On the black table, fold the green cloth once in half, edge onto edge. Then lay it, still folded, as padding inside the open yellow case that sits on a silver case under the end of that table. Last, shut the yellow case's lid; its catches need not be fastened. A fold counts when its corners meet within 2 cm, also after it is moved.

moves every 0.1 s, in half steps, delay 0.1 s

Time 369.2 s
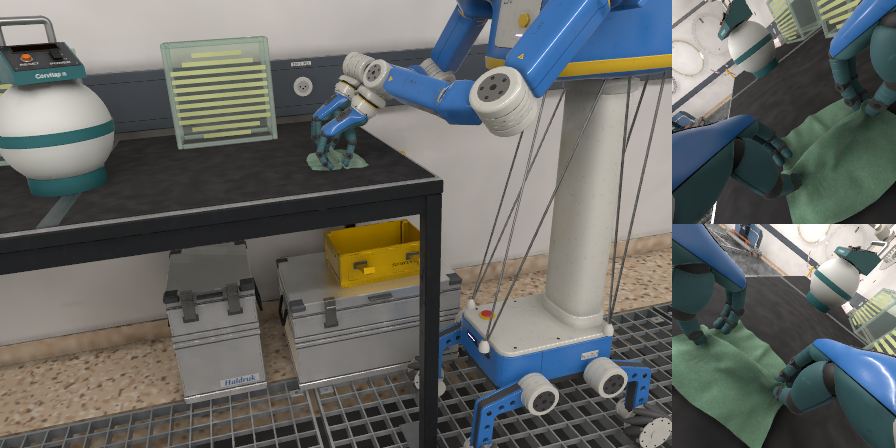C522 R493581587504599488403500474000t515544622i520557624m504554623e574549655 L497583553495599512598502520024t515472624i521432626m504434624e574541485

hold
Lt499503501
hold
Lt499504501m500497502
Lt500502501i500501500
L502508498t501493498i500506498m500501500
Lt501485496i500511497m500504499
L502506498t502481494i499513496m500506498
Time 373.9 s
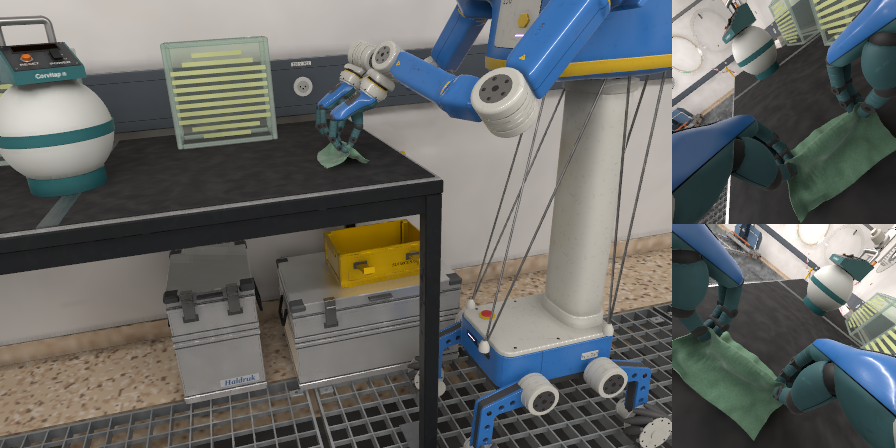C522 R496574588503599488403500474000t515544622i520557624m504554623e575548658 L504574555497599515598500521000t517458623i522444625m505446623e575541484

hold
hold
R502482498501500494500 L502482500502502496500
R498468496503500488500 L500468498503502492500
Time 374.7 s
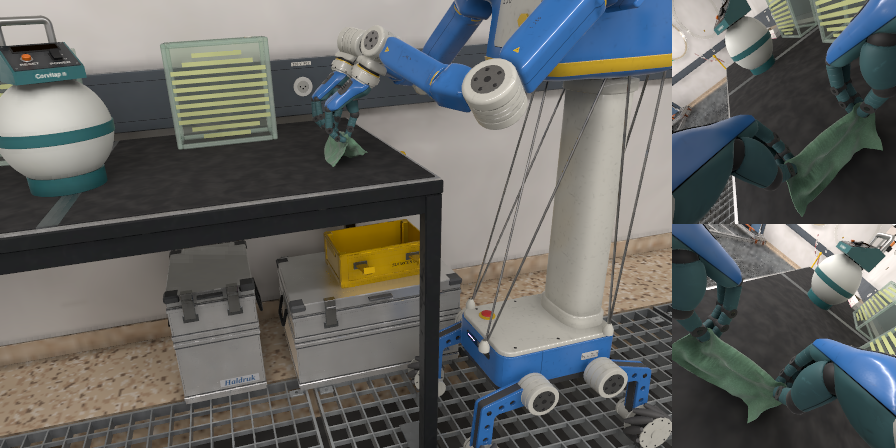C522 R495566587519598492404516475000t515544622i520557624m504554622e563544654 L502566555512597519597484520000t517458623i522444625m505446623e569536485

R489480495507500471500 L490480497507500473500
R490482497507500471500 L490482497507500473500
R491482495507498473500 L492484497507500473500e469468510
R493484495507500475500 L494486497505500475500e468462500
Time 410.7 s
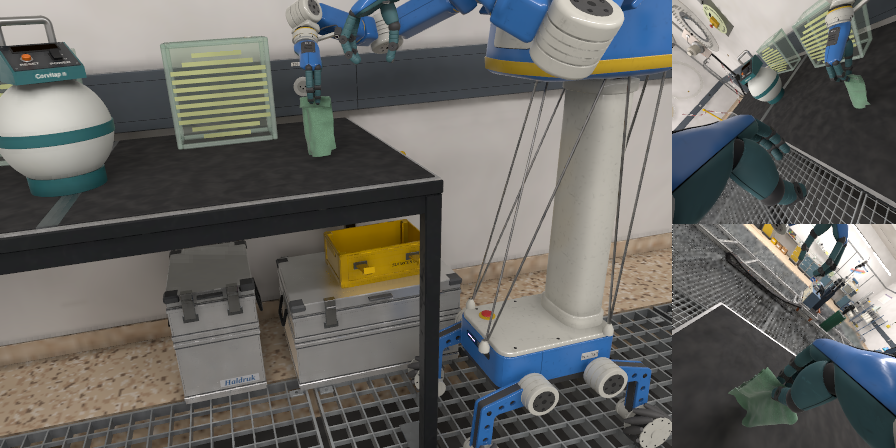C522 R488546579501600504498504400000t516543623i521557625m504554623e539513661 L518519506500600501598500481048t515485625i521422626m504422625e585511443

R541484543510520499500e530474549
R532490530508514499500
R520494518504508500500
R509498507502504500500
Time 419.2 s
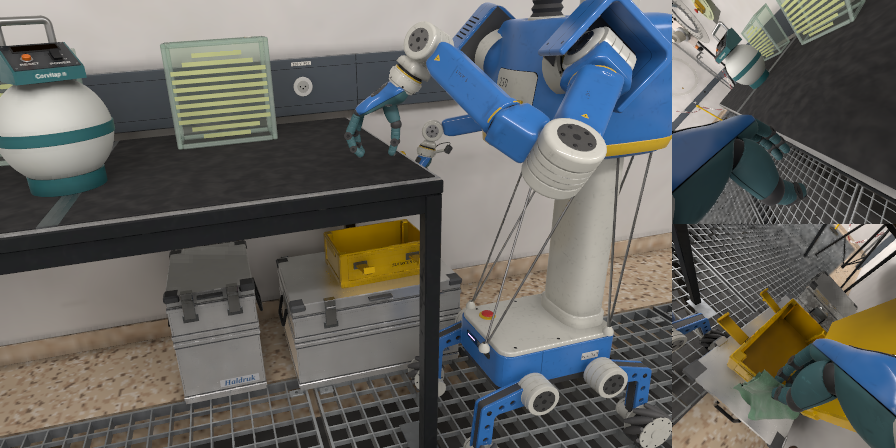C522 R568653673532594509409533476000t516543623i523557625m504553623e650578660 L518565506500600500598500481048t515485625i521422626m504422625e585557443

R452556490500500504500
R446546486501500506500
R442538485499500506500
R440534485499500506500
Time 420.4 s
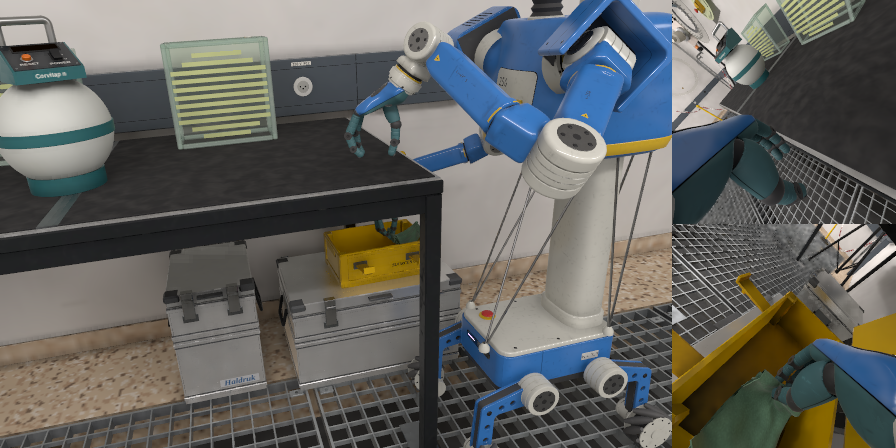C522 R537682665523597506406523475000t516543623i523557625m504553623e620598654 L518565506500600500598500481048t515485625i521422626m504422625e585557443

R456538487499500508500
R452536486497500510500
R446536484497500512500
R444536485497500512500
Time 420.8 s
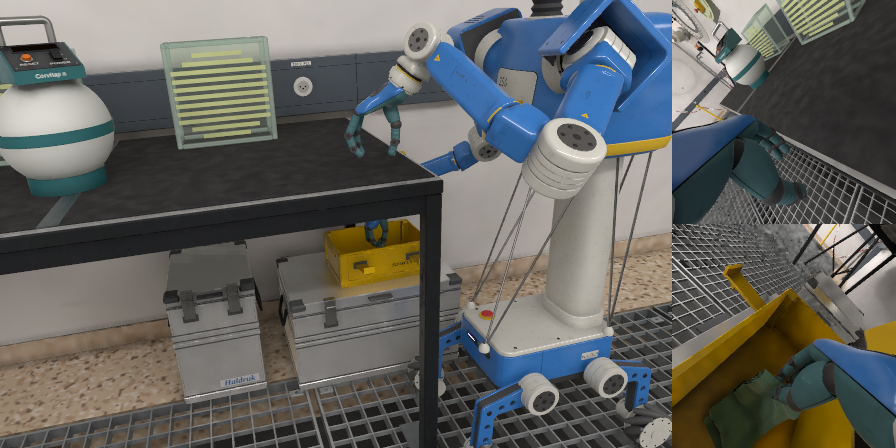C522 R527690662517598504405518475000t516543623i523557625m504553623e610601652 L518565506500600500598500481048t515485625i521422626m504422625e585557443

R446530484496500515500
R452522488496500517500
R458516489496500517500
R463510490498500516500
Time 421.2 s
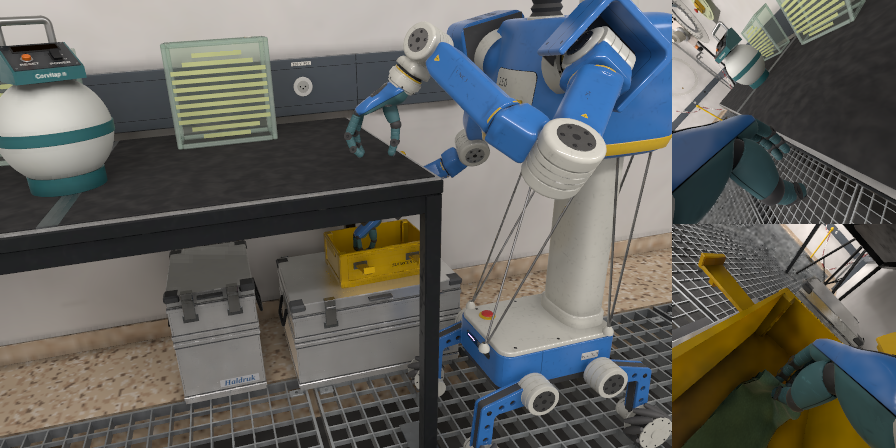C522 R516697659507600502404507475000t516543623i523557625m504553623e600603649 L518565506500600500598500481048t515485625i521422626m504422625e585557443

R469508492498500514500
R475506493497500512500
R485502496497500508500
hold
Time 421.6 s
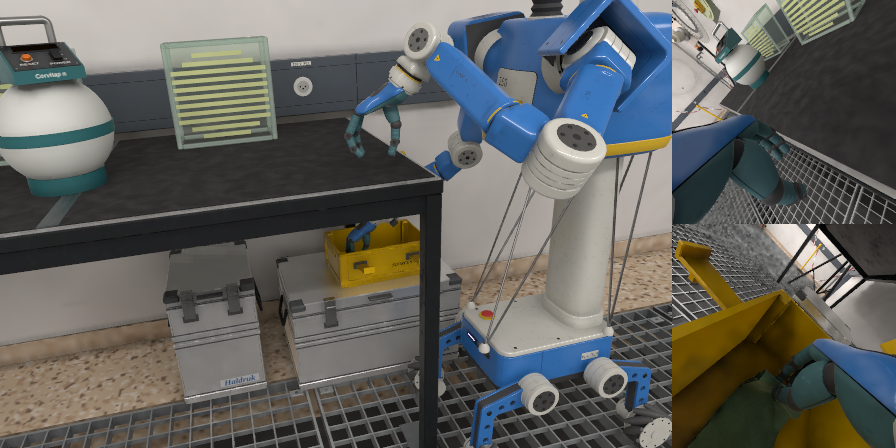C522 R509699658497600499403497474000t516543623i523557625m504554623e596603647 L518565506500600500598500481048t515485625i521422626m504422625e585557443

hold
hold
hold
hold
R502508500500500502500
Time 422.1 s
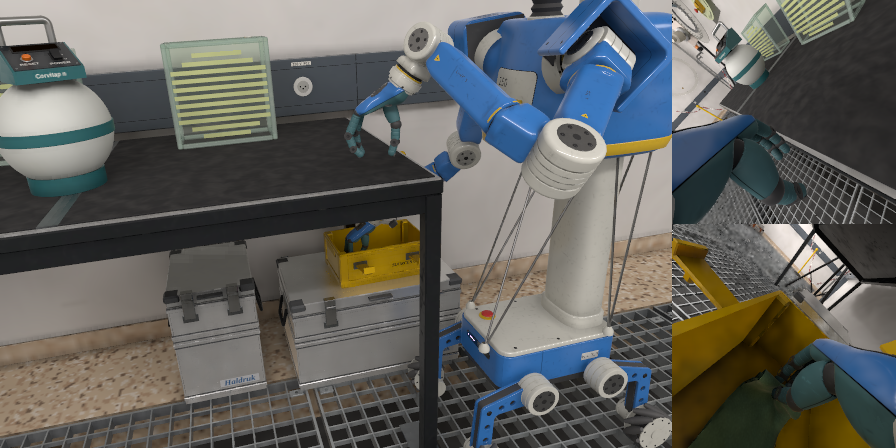C522 R509699658497600499403497475000t516543623i523557625m504554623e596603647 L518565506500600500598500481048t515485625i521422626m504422625e585557443

R504518502
R508522501
R510520503
R514518502502500496500
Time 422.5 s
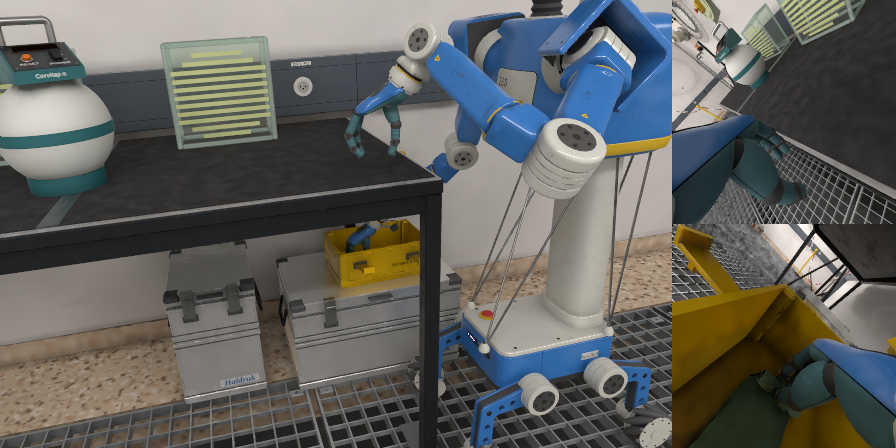C522 R510704658496600499403496474000t516543623i523557625m504554623e593604646 L518565506500600500598500481048t515485625i521422626m504422625e585557443

R512514503
R508506503
hold
hold
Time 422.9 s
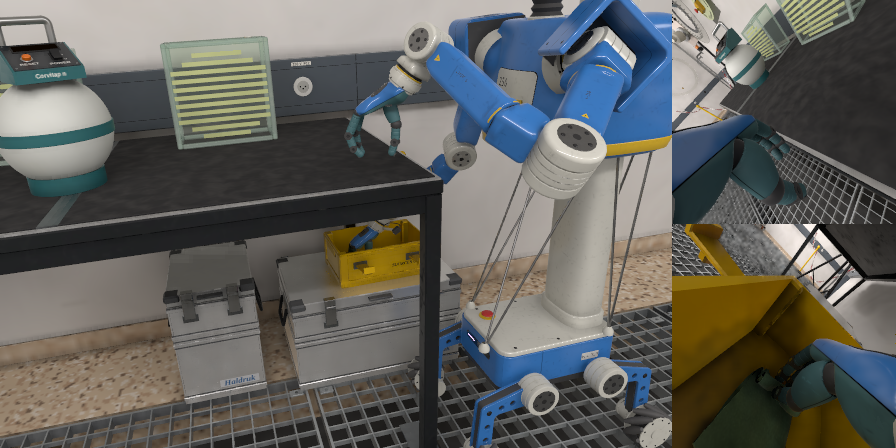C522 R512706658498600500403498475000t516543623i523557625m504554623e592604645 L518565506500600500598500481048t515485625i521422626m504422625e585557443

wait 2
R502502500
hold
R500502498
R502502500t502521490
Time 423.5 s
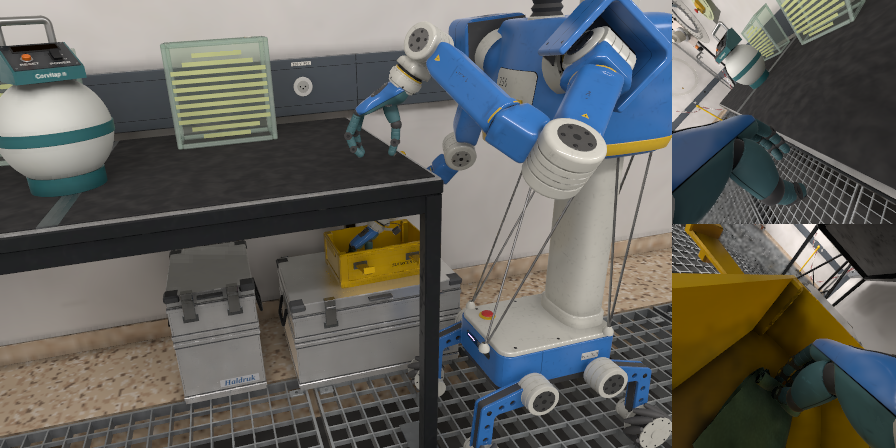C522 R511706658498600500403498474000t516543623i523557625m504553623e592604645 L518565506500600501598500481048t515485625i521422626m504422625e585557443

R502502500t501513494i498489496m501499499
R502502500500500498500t500498499i498500499m500506501
Rt500487501i499507500m500511502
Rt500485501i499509500m500511502
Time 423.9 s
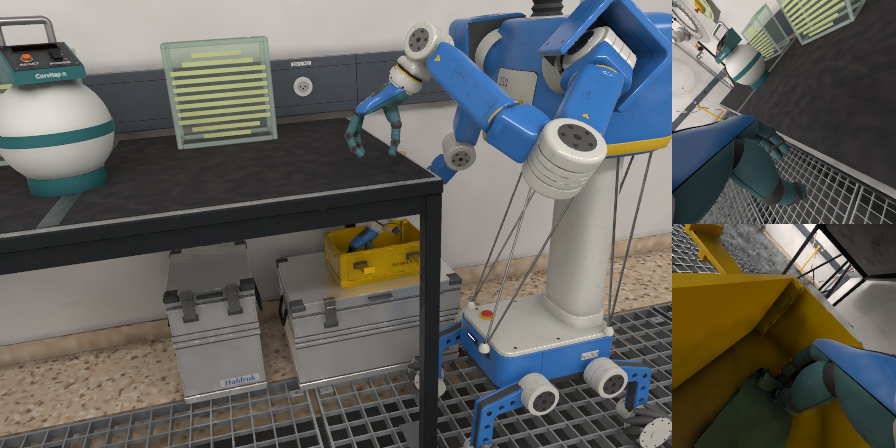C522 R511706658498600500403498474003t515540623i521558624m504558624e591604645 L518565506500600501598500481048t515485625i521422626m504422625e585557443

Rt500487502i500509501m500509502
Rt500495501i500506501m500507502 L502496502
Rt500498500i500501500m500505501
Rt500493500i500504500m500508500
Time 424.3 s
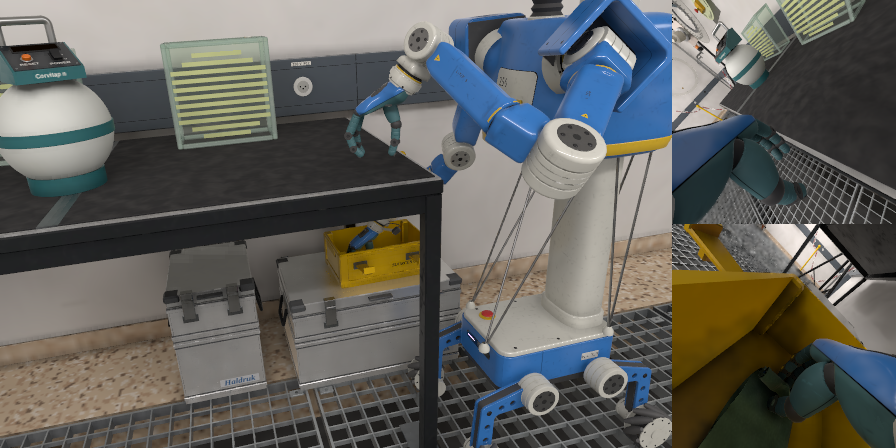C522 R511706658498600500403498474023t515529624i521567625m504568626e591604645 L518565506500600501598500481048t515485625i521422626m504422625e585557443

R502500500t500486500i500509500m500509499
Rt500485500i500508500m500506500
Rt500487500
Rt500491500
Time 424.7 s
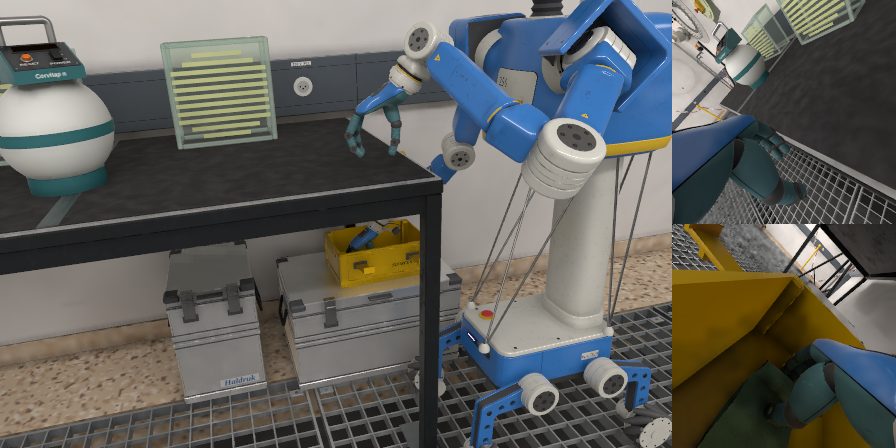C522 R511706658499600500403499474044t515516624i521575625m504575625e591604645 L518565506500600501598500481048t515485625i521422626m504422625e585557443

R502500500
Rt500497500
Rt500504500i500498500m500499500
Rt501511499i500495499m500497499
Rt501518498i500491498m500495498
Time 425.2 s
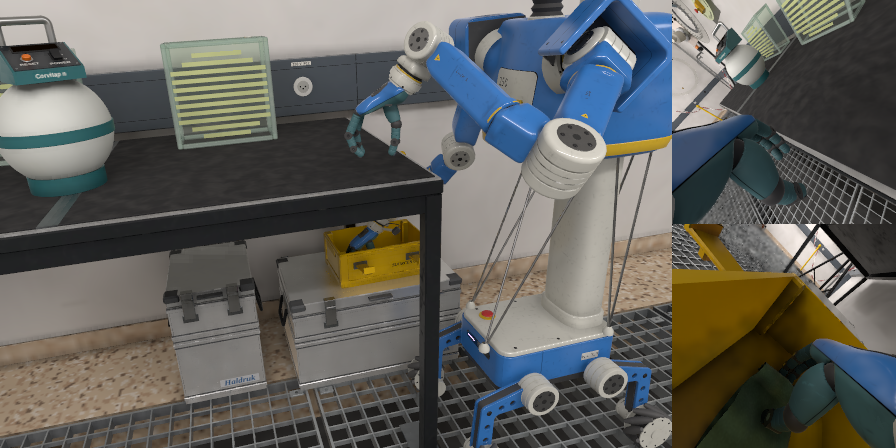C522 R511706658499600500403499474046t515514624i521574625m504575625e591604645 L518565506500600501598500481048t515485625i521422626m504422625e585557443

Rt501518498i500491499m500495499
Rt501510499i500495500
Rt500502500m500497500
Rt500498501m500497500
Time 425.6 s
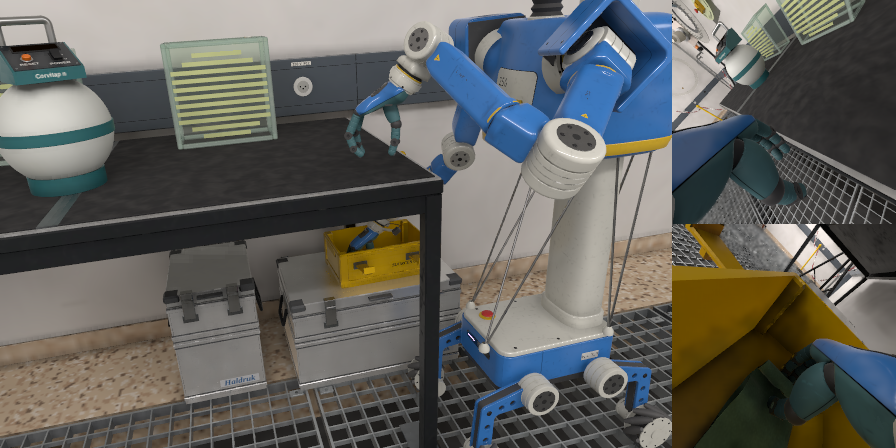C522 R512707658499600500403499474021t516531622i521565624m504569624e591604645 L518565506500600501598500481048t515485625i521422626m504422625e585557443

R500496500t500497501i500501500
R500484500t500495501i500503501m500501501
R502470500t499493501i500506501m500504501
R508452501500500498500t499488501i500511501m500510501
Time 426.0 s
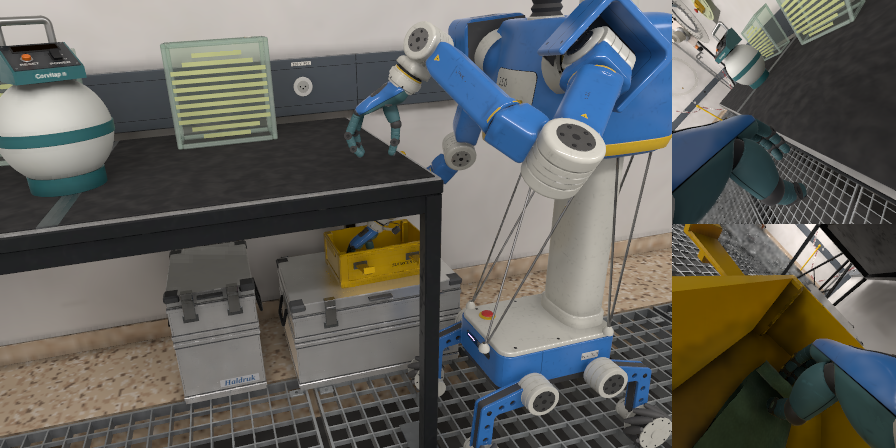C522 R512704658499600500403499474027t516526623i521568625m504569625e594603646 L518565506500600500598500481048t515485625i521422626m504422625e585557443

R515440504500500496500t500493501i500506500m500506500
R529438509500504496500t500492500i500507500m500507500
R540442511500506496500t500496500m500503500
R539454509498506496500t500496500i500504500m500504500
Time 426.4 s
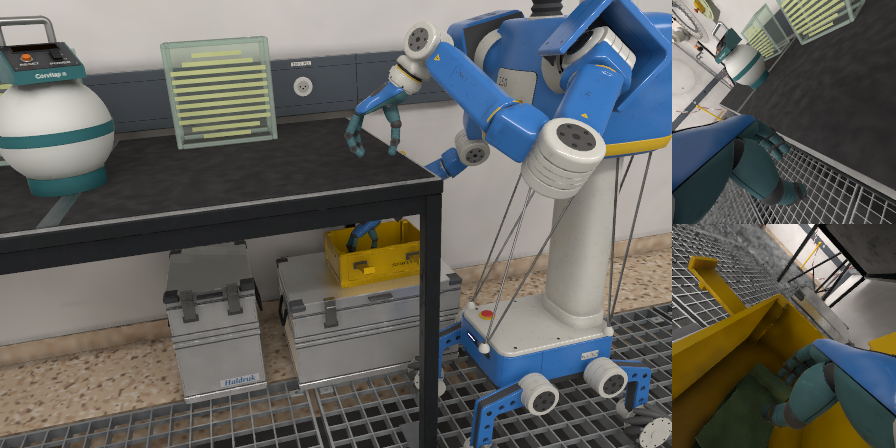C522 R517693660502600500403501477046t515516624i521577625m504577625e607602651 L518565506500600500598500481048t515485625i521422626m504422625e585557443

R529468507498504496500
R515484504
R504492502500502500500
hold
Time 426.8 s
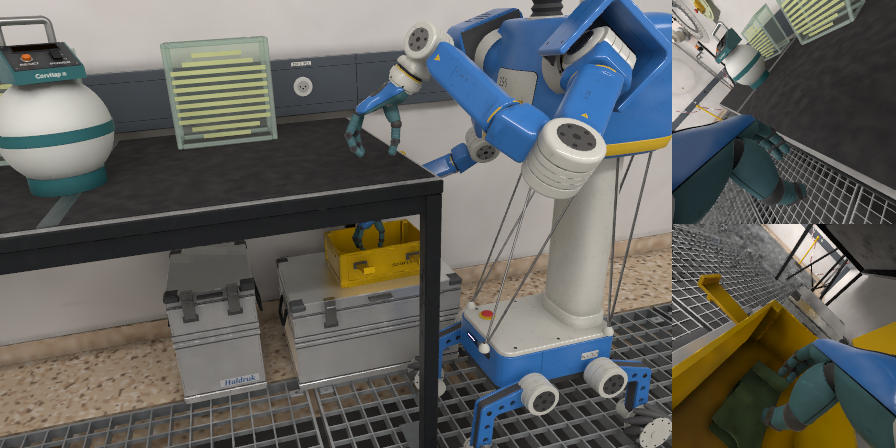C522 R521689661503600499402503479050t515515624i521579625m504580625e612601652 L518565506500600500598500481048t515485625i521422626m504422625e585557443

R502498500
hold
R498496500500504500500
R496496498500512500500
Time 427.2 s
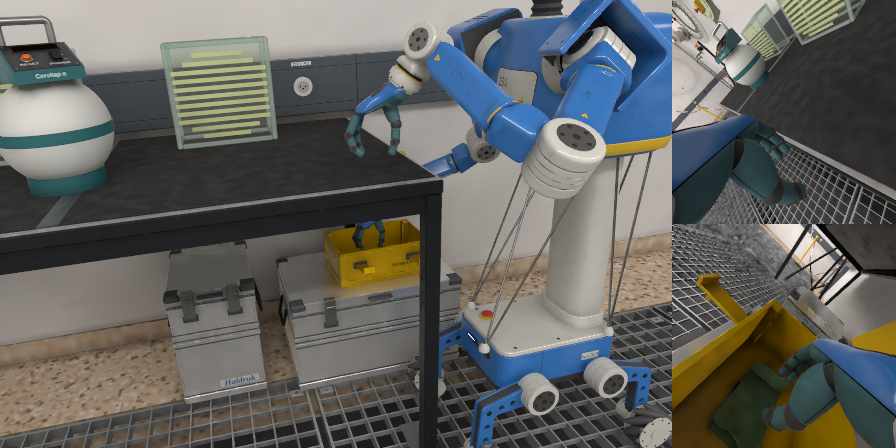C522 R521689661503600499402503480050t515515624i521579625m504580625e612601652 L518565506500600500598500481048t515485625i521422626m504422625e585557443

R491494495500520502500
R489494491502526502500
R487492490502532502500
R487492490502538502500
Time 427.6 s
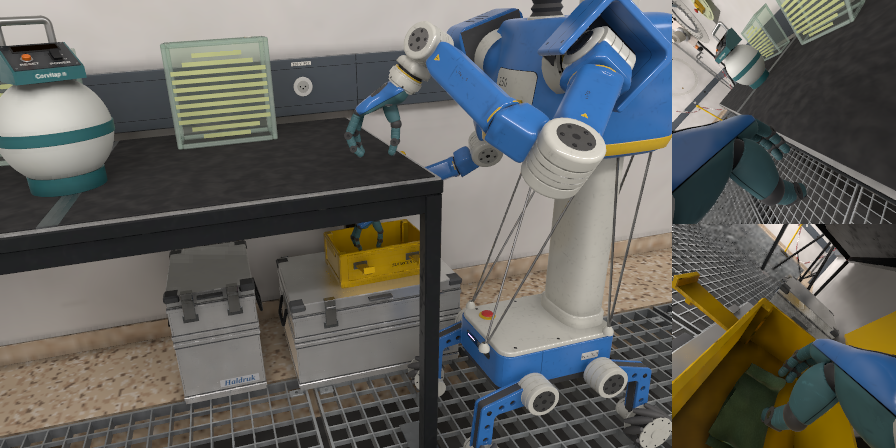C522 R518688659502600499400502498050t515515624i521579625m504580625e613604644 L518565506500600500598500481048t515485625i521422626m504422625e585557443

R485494492502538502500e497518444
R483492490502538502500e492516451
R483492492502538502500e490514451
R485494492502540502500e485514445
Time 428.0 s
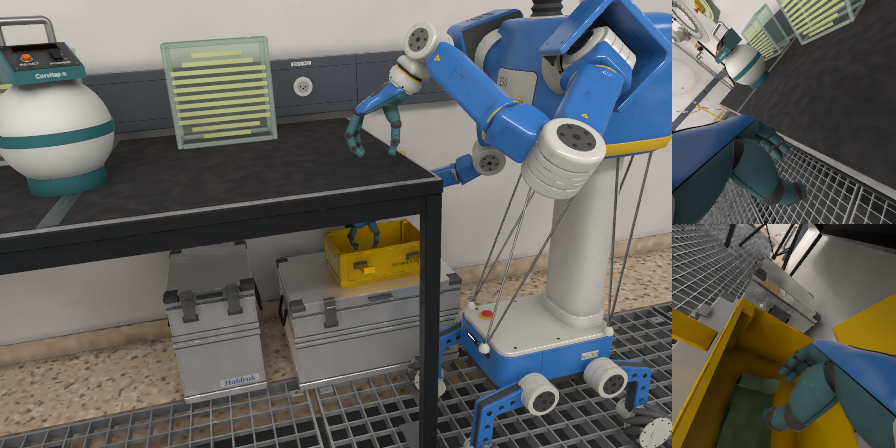C522 R515687658501600499403501525050t515515624i521579625m504580625e612607633 L518565506500600500598500481048t515485625i521422626m504422625e585557443

R485496492502540502500e481512444
R487498493502538502500e477510446
R485498494502538502500e476508449
R485498494502538502500e472504453
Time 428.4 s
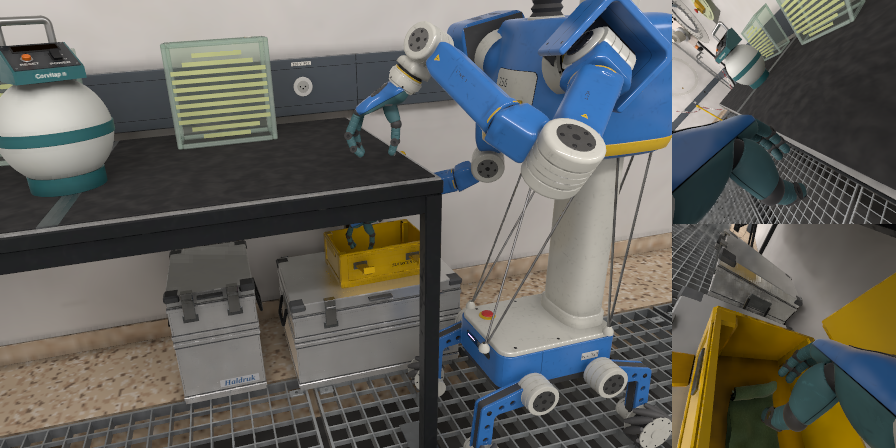C522 R511687656500600500414499551050t515515624i521579625m504580625e608609622 L518565506500600500598500481048t515485625i521422626m504422625e585557443

R487498493502538502500e471502459
R487500493502538502500e469502463
R487500495502536502500e473502473
R489498495502530502500e476500485
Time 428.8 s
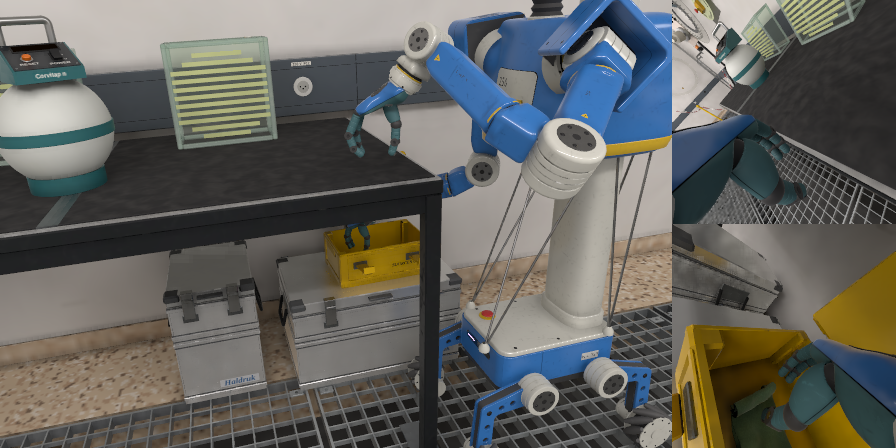C522 R508687655499600502430498572050t515515624i521579625m504580625e602610615 L518565506500600501598500481048t515485625i521422626m504422625e585557443

R492498497500522502500e483498494
R494498497500516502500e486500500
hold
hold
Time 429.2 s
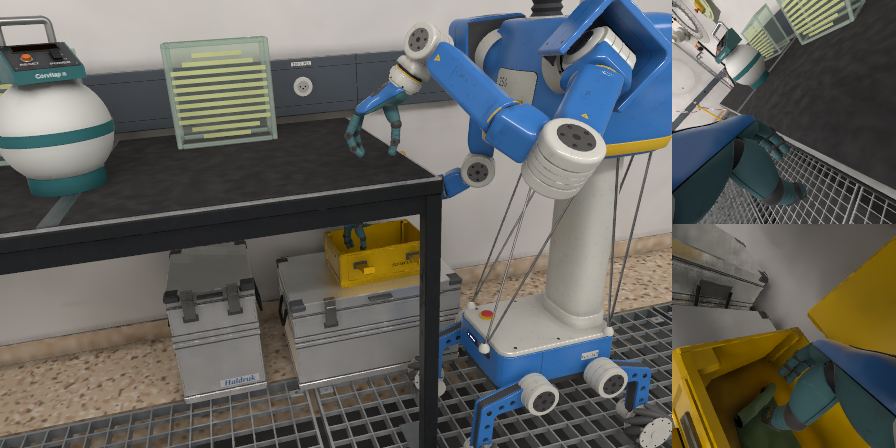C522 R507687655498600502439497579050t515515624i521579625m504580625e599610615 L518565506500600501598500481048t515485625i521422626m504422625e585557443

R500496502
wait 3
R504498502500496500500t500501500i500499500m500498500
R510500503500488498500t500504500i500496500m500495500e517500528
R517500506500478498500t500508500m500498500e531498555
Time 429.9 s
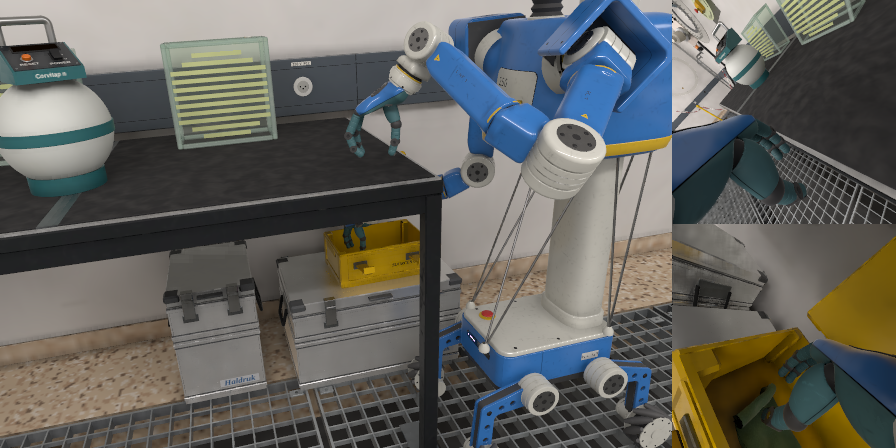C522 R507687655498600502438497578049t515515624i521579625m504579625e601610617 L518565506500600501598500481048t515485625i521422626m504422625e585557443

R519500510498470498500t500504500i500496500m500496500e537494574
R523502509496464497500t500504500i500495500m500495500e539486592
R525504509496460497500t500503500i500495500e537478604
R527504509496460497500t500503500i500495500m500495500e530474597
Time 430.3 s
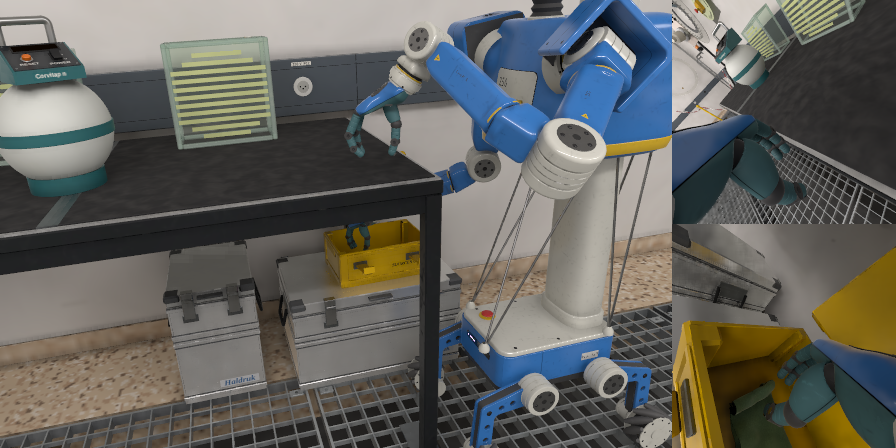C522 R511688656500600501422499563037t515521624i521573625m504573625e609607634 L518565506500600501598500481048t515485625i521422626m504422625e585557443

R527502511495460495500t500509500i500495500m500495500
R525502509495460495500t500504500i500495500m500495500
R525502509498460496500t500508500i500495500m500495500
R525506509498460496500t500504500i500495500m500495500
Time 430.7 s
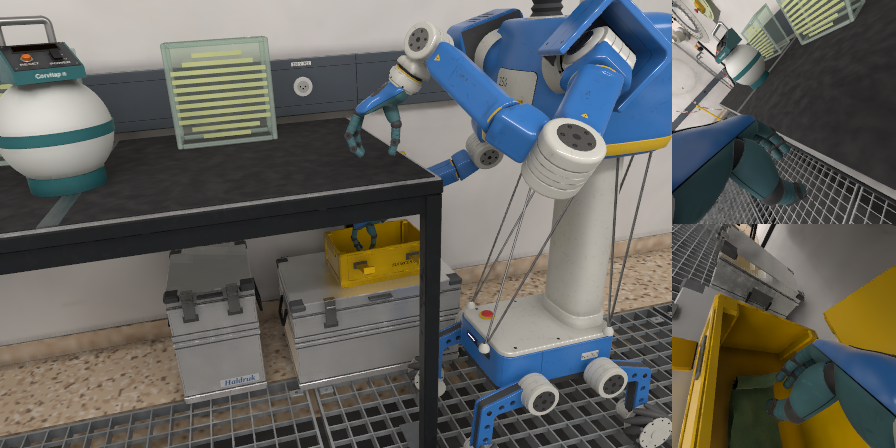C522 R517689658504600499408504538025t515527624i521567625m504567625e613601650 L518565506500600501598500481048t515485625i521422626m504422625e585557443

R527510509497460494500t500504500i500495500m500495500
R527514509497460494500t500504500i500495500m500495500
R529520507499460494500t500504500i500495500m500495500
R527520505499460494500t500504500i500495500m500495500
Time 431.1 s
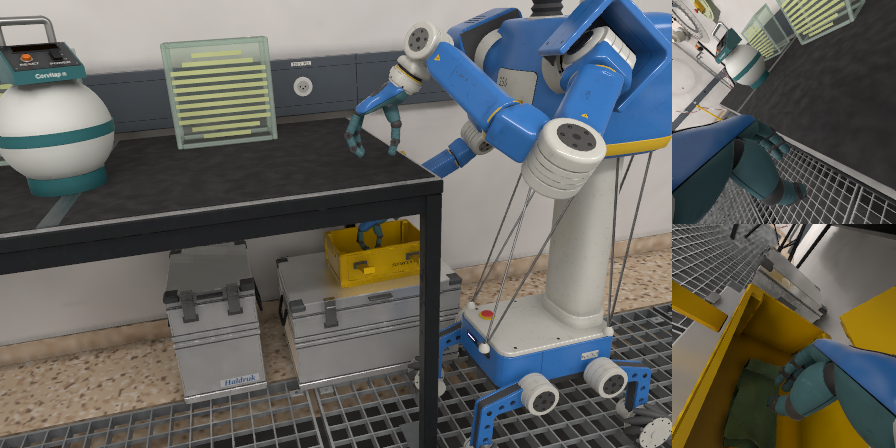C522 R523692660507600500401507510013t515533624i521560625m504561625e610593665 L518565506500600501598500481048t515485625i521422626m504422625e585557443

R527520505499462492500t500504500i500495500m500495500
R525520507499464492500t500504500i500495500m500495500
R521518506499470494500t500505500i500494500m500495500
R517520504500478496500t499505500i500495500m500495500
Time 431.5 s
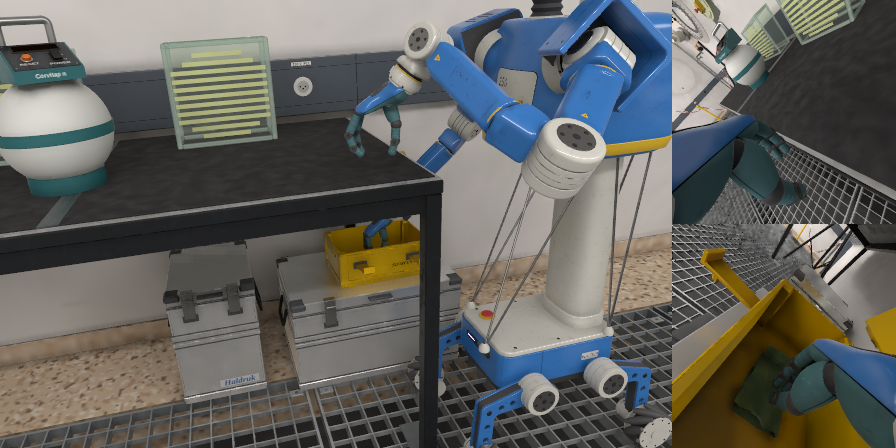C522 R528697661512599503402512483002t516537624i521555626m504555625e599584675 L518565506500600500598500481048t515485625i521422626m504422625e585557443

R512526501498486498500t499505500
R508528501t500504498i499496498m500498499
R504526502500498498500t501512496i499491497m500496498
R504516498t502514495i499490496m500495498
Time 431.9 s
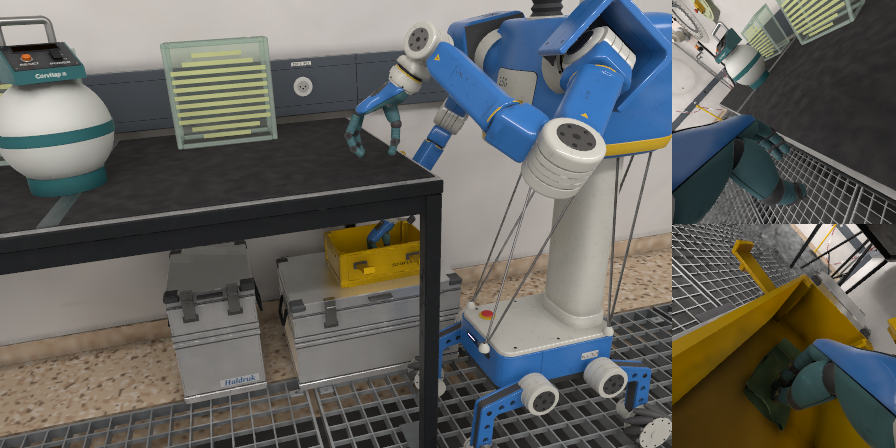C522 R530703662513599503404513475000t515541624i521551626m504550625e590583675 L518565506500600500598500481048t515485625i521422626m504422625e585557443

R500504498500500500500t501505499i500496499m500498500
Rt501502499i500497499m501500500
Rt501502499i500498499
hold
